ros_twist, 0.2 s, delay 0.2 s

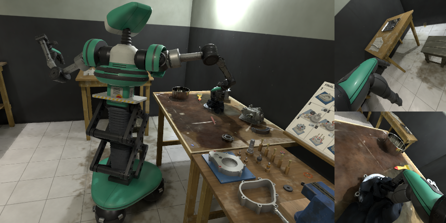R 407 -560 48, 1 1 -100, 58 81 1, 1, tips 16 36 125, 22 52 126, 4 52 126, -13 47 121, -28 49 109. L 242 677 227, 0 0 -100, -100 0 0, 96, tips 15 12 123, 21 -106 124, 4 -106 125, -13 -107 122, -28 -104 102. Base. Camera -1135 -585 581, 89 22 -39, 27 -96 6

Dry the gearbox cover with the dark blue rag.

right_twist: {linear: {x: 0.000, y: 0.000, z: 0.000}, angular: {x: 0.00, y: 0.00, z: 0.00}}
right_gripper: {position: 0.000}
right_thumb: {thumb_x: 0.000, thumb_y: 0.000, thumb_z: 0.000}
right_index: {index_x: 0.000, index_y: 0.000, index_z: 0.000}
right_middle: {middle_x: 0.000, middle_y: 0.000, middle_z: 0.000}
right_ring: {ring_x: 0.000, ring_y: 0.000, ring_z: 0.000}
right_little: {little_x: 0.000, little_y: 0.000, little_z: 0.000}
left_twist: {linear: {x: 0.000, y: 0.000, z: 0.000}, angular: {x: 0.00, y: 0.00, z: 0.00}}
left_gripper: {position: 0.096}
left_thumb: {thumb_x: 0.000, thumb_y: 0.000, thumb_z: 0.000}
left_index: {index_x: 0.000, index_y: 0.000, index_z: 0.000}
left_middle: {middle_x: 0.000, middle_y: 0.000, middle_z: 0.000}
left_ring: {ring_x: 0.000, ring_y: 0.000, ring_z: 0.000}
left_little: {little_x: 0.000, little_y: 0.000, little_z: 0.000}
cmd_vel: {linear: {x: 0.000, y: 0.000}, angular: {z: 0.00}}
